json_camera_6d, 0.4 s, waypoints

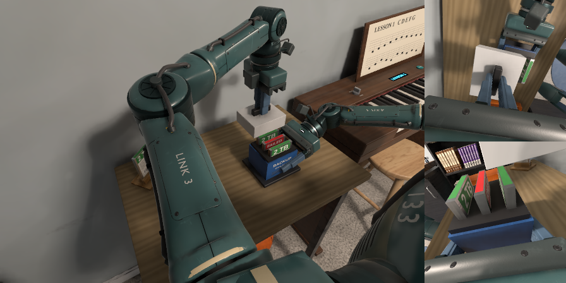R 182 45 688, -81 59 -3, -45 -58 68, 88. L 131 -90 622, 9 72 68, 44 59 -68, 13. Base. Camera 553, -8 -73 -68
{"right": {"position": [0.182, 0.045, 0.688], "rotation": [-0.380, -0.566, -0.732, -0.447, -0.580, 0.681], "gripper": 0.088}, "left": {"position": [0.131, -0.090, 0.622], "rotation": [0.892, -0.362, 0.272, 0.445, 0.586, -0.677], "gripper": 0.013}, "base": [0.000, 0.000, 0.000]}

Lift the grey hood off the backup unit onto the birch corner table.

{"right": {"position": [0.182, 0.045, 0.688], "rotation": [-0.379, -0.566, -0.732, -0.447, -0.581, 0.681], "gripper": 0.078}, "left": {"position": [0.070, -0.072, 0.694], "rotation": [0.891, -0.363, 0.272, 0.445, 0.590, -0.674], "gripper": 0.000}, "base": [0.000, 0.000, 0.000]}
